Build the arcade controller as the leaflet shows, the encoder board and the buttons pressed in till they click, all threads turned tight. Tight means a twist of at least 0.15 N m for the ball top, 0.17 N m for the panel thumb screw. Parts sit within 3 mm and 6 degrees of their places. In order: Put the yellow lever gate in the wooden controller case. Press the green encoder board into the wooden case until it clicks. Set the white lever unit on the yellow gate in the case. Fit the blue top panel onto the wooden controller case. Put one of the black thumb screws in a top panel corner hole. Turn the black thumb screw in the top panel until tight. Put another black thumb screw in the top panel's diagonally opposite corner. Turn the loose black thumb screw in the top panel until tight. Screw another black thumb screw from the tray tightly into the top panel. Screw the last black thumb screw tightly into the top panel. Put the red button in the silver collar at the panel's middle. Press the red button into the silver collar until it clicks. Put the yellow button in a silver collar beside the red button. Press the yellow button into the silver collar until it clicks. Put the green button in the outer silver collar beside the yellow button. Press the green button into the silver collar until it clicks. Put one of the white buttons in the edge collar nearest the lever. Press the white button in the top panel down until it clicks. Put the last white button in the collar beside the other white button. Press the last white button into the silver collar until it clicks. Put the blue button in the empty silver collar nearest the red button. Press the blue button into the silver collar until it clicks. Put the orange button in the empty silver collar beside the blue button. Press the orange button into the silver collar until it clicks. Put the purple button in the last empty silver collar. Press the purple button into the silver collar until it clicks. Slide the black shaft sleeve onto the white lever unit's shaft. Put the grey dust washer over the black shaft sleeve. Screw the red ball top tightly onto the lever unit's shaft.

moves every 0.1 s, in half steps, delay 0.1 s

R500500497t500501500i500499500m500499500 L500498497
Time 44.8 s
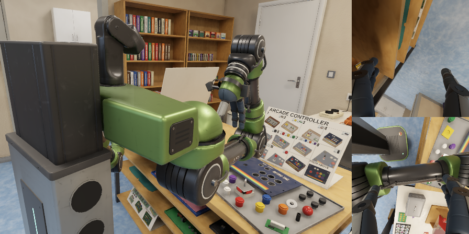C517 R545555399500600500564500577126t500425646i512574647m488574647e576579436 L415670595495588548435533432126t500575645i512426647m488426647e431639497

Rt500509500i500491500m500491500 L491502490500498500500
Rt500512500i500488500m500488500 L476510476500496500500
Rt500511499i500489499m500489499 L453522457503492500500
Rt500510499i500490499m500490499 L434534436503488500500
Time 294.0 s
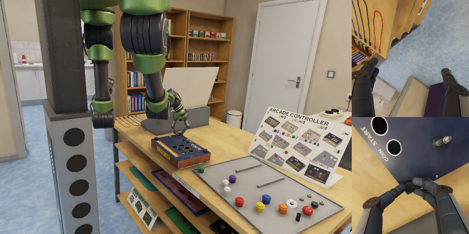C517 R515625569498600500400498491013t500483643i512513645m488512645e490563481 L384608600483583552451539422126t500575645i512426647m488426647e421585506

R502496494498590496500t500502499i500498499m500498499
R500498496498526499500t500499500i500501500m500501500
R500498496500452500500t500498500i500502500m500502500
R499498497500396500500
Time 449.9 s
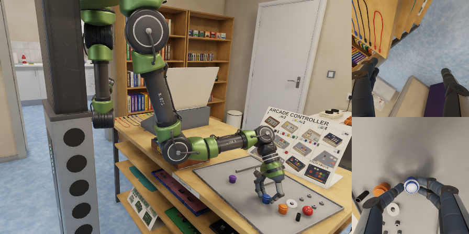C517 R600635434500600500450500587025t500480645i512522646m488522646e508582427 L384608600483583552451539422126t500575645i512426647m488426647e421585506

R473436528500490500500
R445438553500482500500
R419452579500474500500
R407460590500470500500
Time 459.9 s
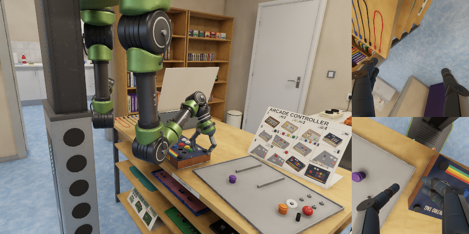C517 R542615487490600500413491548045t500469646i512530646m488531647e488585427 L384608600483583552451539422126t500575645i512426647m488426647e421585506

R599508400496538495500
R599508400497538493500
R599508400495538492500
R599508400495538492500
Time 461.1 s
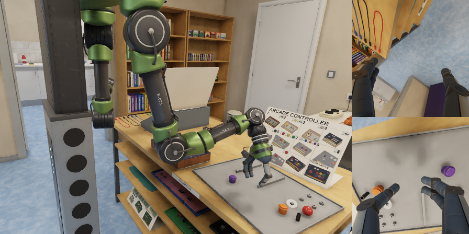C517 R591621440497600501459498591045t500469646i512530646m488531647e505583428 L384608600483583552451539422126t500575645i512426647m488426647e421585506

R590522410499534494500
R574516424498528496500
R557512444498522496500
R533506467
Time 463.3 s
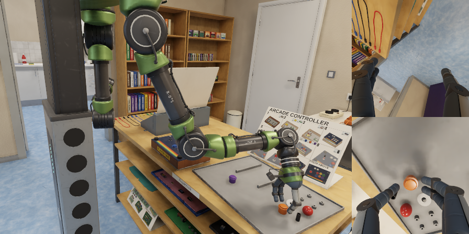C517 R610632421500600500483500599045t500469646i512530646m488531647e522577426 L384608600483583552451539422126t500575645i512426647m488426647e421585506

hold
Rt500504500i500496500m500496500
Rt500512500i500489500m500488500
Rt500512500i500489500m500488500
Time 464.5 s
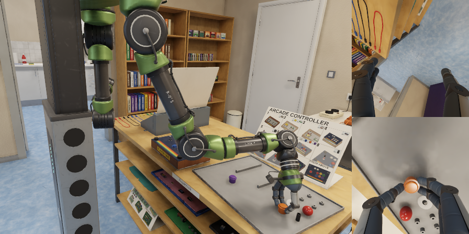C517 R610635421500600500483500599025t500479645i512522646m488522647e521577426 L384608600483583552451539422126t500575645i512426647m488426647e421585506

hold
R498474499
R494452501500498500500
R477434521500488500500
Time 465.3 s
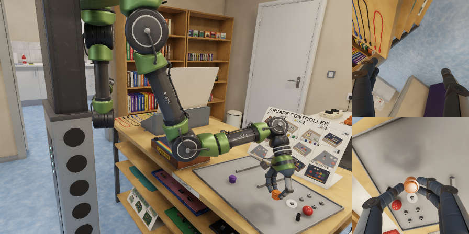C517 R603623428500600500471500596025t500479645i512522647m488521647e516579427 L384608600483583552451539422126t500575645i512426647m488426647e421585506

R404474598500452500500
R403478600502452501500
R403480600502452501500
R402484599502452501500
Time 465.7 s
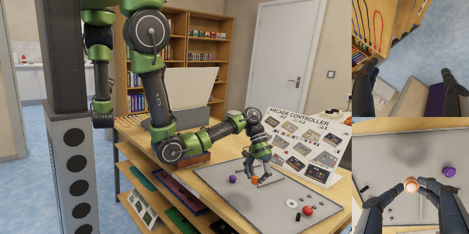C517 R588619444500600499447501585025t500479645i512522647m488521647e502583428 L384608600483583552451539422126t500575645i512426647m488426647e421585506

R402486599502452501500
R401488600502452501500
R402488601502452501500
R402490601502454501500
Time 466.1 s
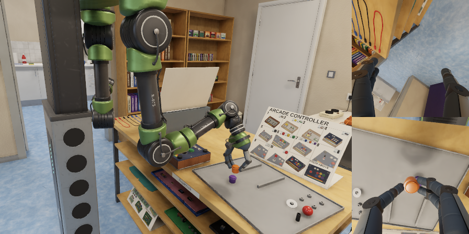C517 R572617461501600499426501567025t500479645i512522647m488521647e491585426 L384608600483583552451539422126t500575645i512426647m488426647e421585506

R405490601502454501500
R403492600501452503500
R402490601501452503500
R402492601502452501500
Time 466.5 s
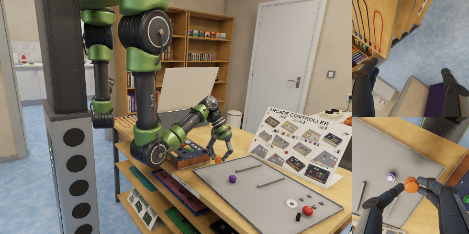C517 R558615475501600499413501549025t500479645i512522647m488521647e486585424 L384608600483583552451539422126t500575645i512426647m488426647e421585506

R402492601502452501500
R402496601502452501500
R402498601502452501500
R402502601503452502500i500491497
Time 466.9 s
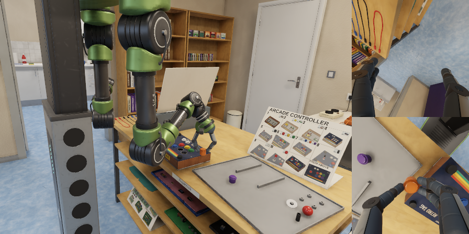C517 R541614493501600499402501520025t500479645i512522647m488521647e485585424 L384608600483583552451539422126t500575645i512426647m488426647e421585506

R402504601502452504500
R406506599501454503500
R413506592501458503500
R428504575502466501500
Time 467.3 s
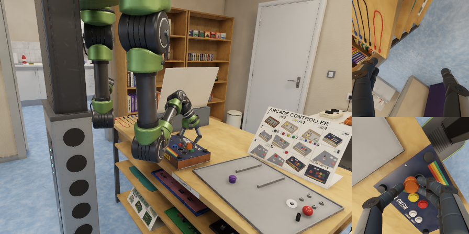C517 R525615510500600499400500494025t500479645i512521646m488521647e486585429 L384608600483583552451539422126t500575645i512426647m488426647e421585506

R447504554502474501500
R469502530
R485500512
hold
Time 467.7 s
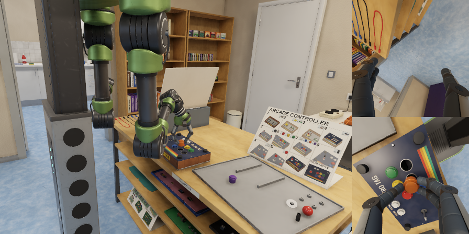C517 R517616519500600499402500480025t500479645i512521646m488521647e486584434 L384608600483583552451539422126t500575645i512426647m488426647e421585506

R498498499
R498498499502500501500
hold
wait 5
R502506494511500502500
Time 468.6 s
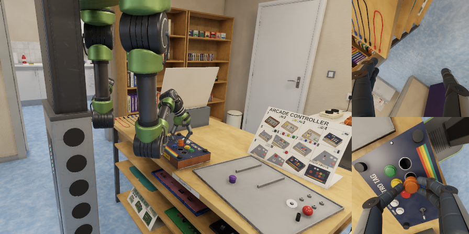C517 R517615519500600500402500480025t500479645i512521646m488521647e486584434 L384608600483583552451539422126t500575645i512426647m488426647e421585506

R503514492521500504500
R502524489527500506500
R501528491526500507500
R500528493518500505500
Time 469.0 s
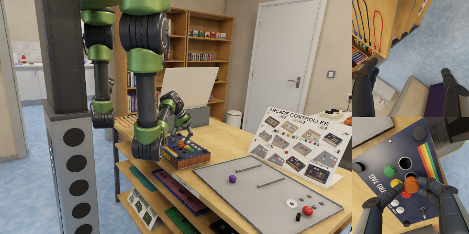C517 R517617519498600508402500480025t500479645i512521646m488521647e485585429 L384608600483583552451539422126t500575645i512426647m488426647e421585506

R500522496
hold
R500506496
R500502493
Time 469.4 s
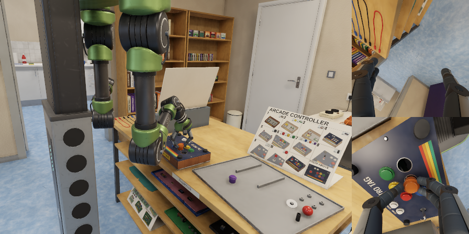C517 R517621518496599516402499480025t500479645i512521646m488521647e484585424 L384608600483583552451539422126t500575645i512426647m488426647e421585506

R500500493498500499500
R499500497488500497500
R498502503475500494500
R497504508467500493500
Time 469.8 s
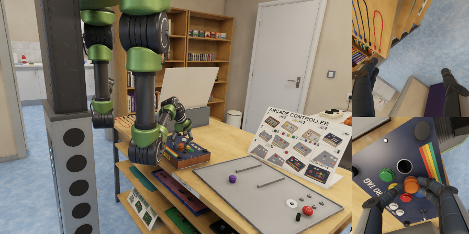C517 R517622518496599515402499480025t500479645i512521646m488521647e484585424 L384608600483583552451539422126t500575645i512426647m488426647e421585506

R496506510467500493500
R498506506477500495500
R498504503488500497500
hold
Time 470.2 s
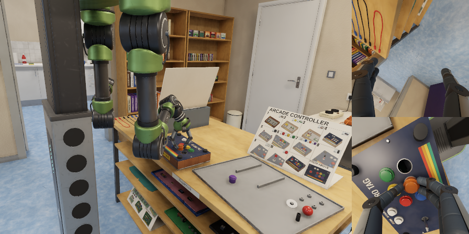C517 R517623519500600499402500480025t500479645i512521646m488521647e486585433 L384608600483583552451539422126t500575645i512426647m488426647e421585506

hold
hold
hold
Rt500507498i500493498m500493498
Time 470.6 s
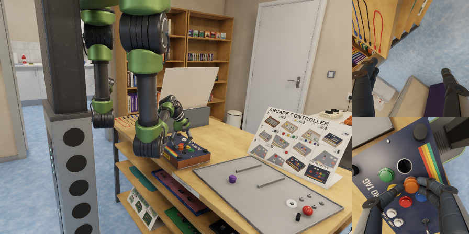C517 R517623519501600495402500480025t500479645i512521646m488521647e486584435 L384608600483583552451539422126t500575645i512426647m488426647e421585506

Rt500502499i500498499m500498499
Rt500499500i500501500m500501500
Rt500498500i500502500m500502500
Rt500497500i500503500m500503500
Rt500496500i500504500m500504500
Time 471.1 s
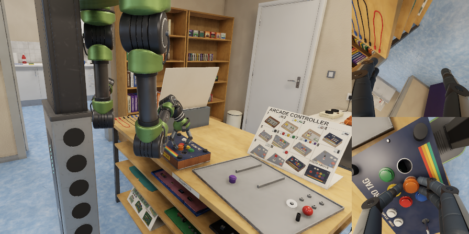C517 R517623519501600495402500480029t500477645i512523646m488523647e486584435 L384608600483583552451539422126t500575645i512426647m488426647e421585506

Rt500496500m500504500
hold
R499496497
R499480497t500498500
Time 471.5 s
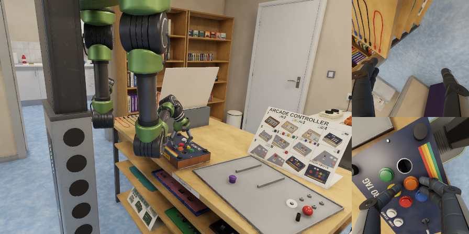C517 R517623519501600495402500480036t500473645i512527647m488527647e486584435 L384608600483583552451539422126t500575645i512426647m488426647e421585506

R498464496501500503500
R483460494502500511500
R469470490502500520500
R464490486502500523500
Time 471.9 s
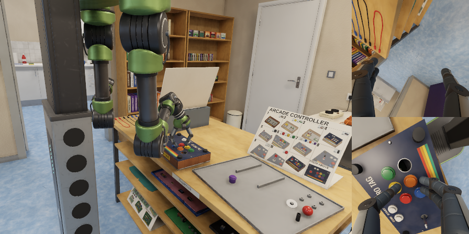C517 R516619519499600496402498480038t500472645i512527647m488527647e486584435 L384608600483583552451539422126t500575645i512426647m488426647e421585506

R467504488503500521500
R478518490
R487526494502500508500
R495528497
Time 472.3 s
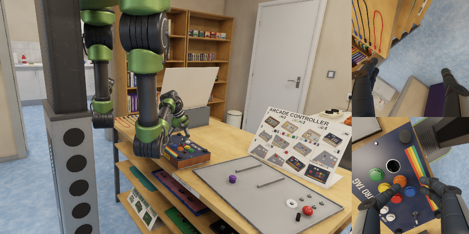C517 R511619518488599497403488480038t500472645i512527647m488527647e486584434 L384608600483583552451539422126t500575645i512426647m488426647e421585506

R499522497
R499518497
R498520496t500499501
hold
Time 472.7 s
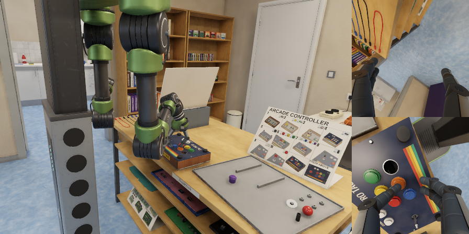C517 R510621518487599498403487480037t500473644i512527647m488527647e486585433 L384608600483583552451539422126t500575645i512426647m488426647e421585506

hold
Rt500497502
hold
Rt500496503
hold
R496510495t500495503
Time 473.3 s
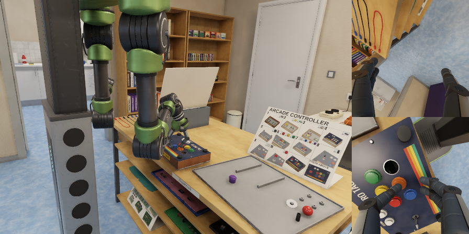C517 R511622518488599498403488480036t500474644i512527647m488527647e486585433 L384608600483583552451539422126t500575645i512426647m488426647e421585506

R499488494497500505500
R508468488498504503500t500490502i500504500m500503500
R538462467497514501500
R567464443497526498500t500497499i500503500
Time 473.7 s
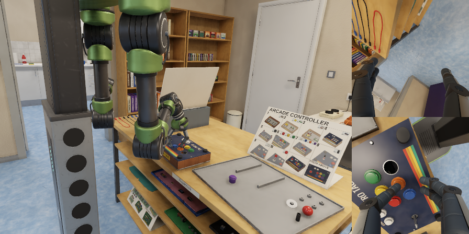C517 R510620517487599497403487480041t500469647i512528647m488528647e486585433 L383608600483583552451539422126t500575645i512426647m488426647e421585506

R592482423496536495500t500502499
R603494414497542493500t500503499
R609504411495544492500t500502499
R610508409496544491500
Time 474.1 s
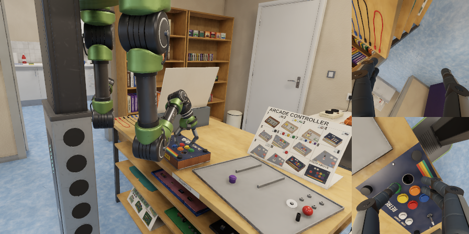C517 R523616507489599498401489497046t500467646i512530647m488530647e486585430 L384608600483583552451539422126t500575645i512426647m488426647e421585506

R609512411496544491500
R609514411496546491500
R609516411498546492500
R610518409498546492500
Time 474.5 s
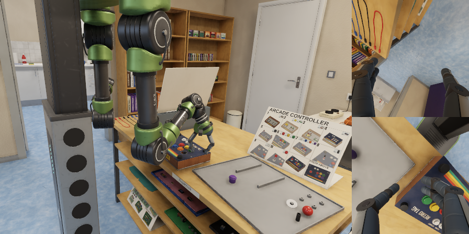C517 R541618493492600499403493522045t500468645i512530647m488530647e487585426 L384608600483583552451539422126t500575645i512426647m488426647e421585506

R609522411498544492500
R608522412499544490500
R604524415498542492500
R597524422499540490500
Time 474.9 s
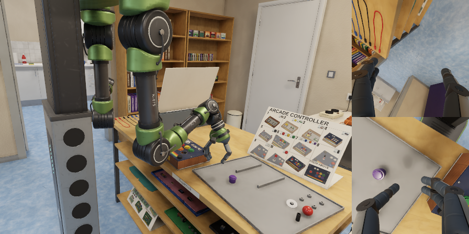C517 R559621479495600500411496546045t500468645i512530647m488530647e488585426 L384608600483583552451539422126t500575645i512426647m488426647e421585506

R579520436500532493500
R558516454499524494500
R534508472
hold
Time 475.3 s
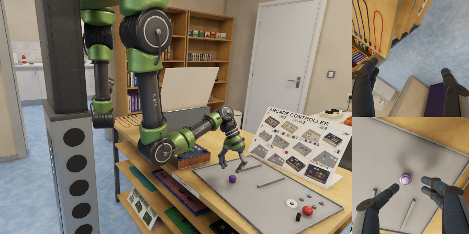C517 R573625468499600501422499562045t500468645i512530647m488530647e492585427 L384608600483583552451539422126t500575645i512426647m488426647e421585506

hold
hold
hold
hold
hold
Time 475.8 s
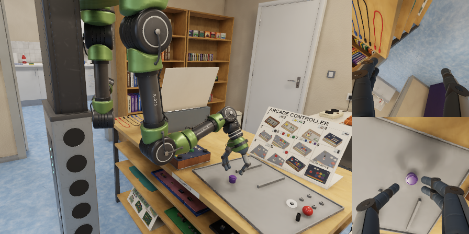C517 R575625467500600500423500564045t500468645i512530647m488530647e493585428 L384608600483583552451539422126t500575645i512426647m488426647e421585506

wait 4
R499520502
R499540502
R499554502
R499552502
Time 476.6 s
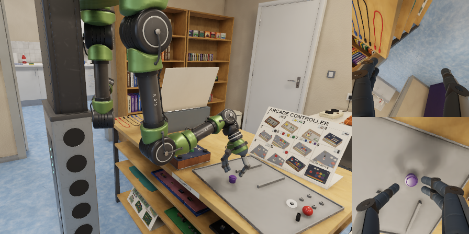C517 R575629467500600500423500564045t500468645i512530647m488530647e493585428 L384608600483583552451539422126t500575645i512426647m488426647e421585506

R498536499
hold
hold
Rt500504500i500496500m500495500
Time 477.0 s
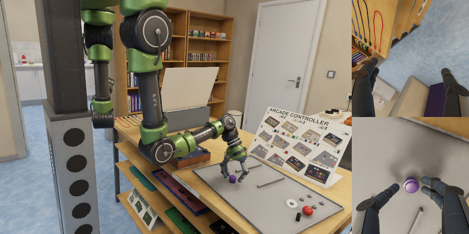C517 R575635467500600500423500564045t500468645i512530647m488530647e492585427 L384608600483583552451539422126t500575645i512426647m488426647e421585506

Rt500512500i500488500m500488500
Rt500512500i500488500m500488500
Rt500511500i500489500m500493500
Rt500503499i500499499m500497499
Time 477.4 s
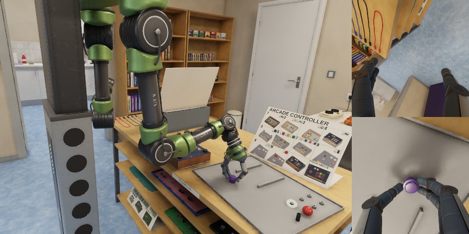C517 R575635467500600500423500564027t500477646i512521647m488521647e492585427 L384608600483583552451539422126t500575645i512426647m488426647e421585506

Rt500506497i500497498m500495497
Rt500509496i500495497m500492497
Ri500494498
Rt500509497i500493498m500491498
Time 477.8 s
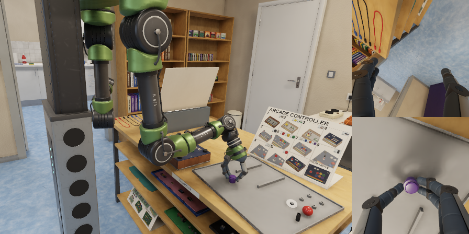C517 R575635467500600500423500564025t500479645i512521646m488521646e492585427 L384608600483583552451539422126t500575645i512426647m488426647e421585506

hold
Ri500492498
Rm500490497
Rt500509497
R500486500
